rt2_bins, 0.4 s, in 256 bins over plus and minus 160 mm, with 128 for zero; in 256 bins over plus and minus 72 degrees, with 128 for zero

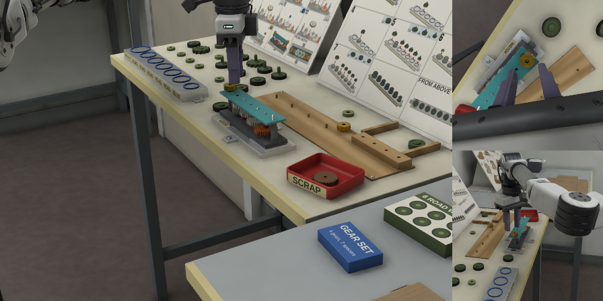R 672 129 97, 0 -1 -100, 31 95 -1, 34. Camera 478 -1053 508, 13 89 -43, 98 -17 -6

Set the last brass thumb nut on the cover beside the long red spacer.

0 186 91 131 128 128 206 175
